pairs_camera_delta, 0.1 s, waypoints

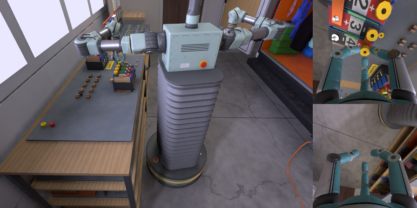R 548 -441 1319, -1 77 64, -98 -12 13, 34, tips 0 -25 146, 22 12 147, -22 12 147. L -280 -324 1259, -1 77 64, -64 49 -60, 27, tips 0 21 146, 19 -11 146, -19 -11 146. Base. Camera 729, 1 -77 -64

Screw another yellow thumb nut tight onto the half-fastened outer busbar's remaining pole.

R: position x=-1 y=+0 z=+0 rotation rx=+0.1 ry=+0.3 rz=-0.1 grip=+1 thumb thumb_x=+0 thumb_y=+0 thumb_z=+0 index index_x=+0 index_y=+1 index_z=+0 middle middle_x=-1 middle_y=+0 middle_z=+0 | L: position x=+0 y=+6 z=+5 rotation rx=+0.2 ry=-25.4 rz=-21.0 grip=-1 thumb thumb_x=+0 thumb_y=+0 thumb_z=+0 index index_x=+0 index_y=+0 index_z=+0 middle middle_x=+1 middle_y=+0 middle_z=+0 | base forward=+0 left=+0 turn_left=+0.0
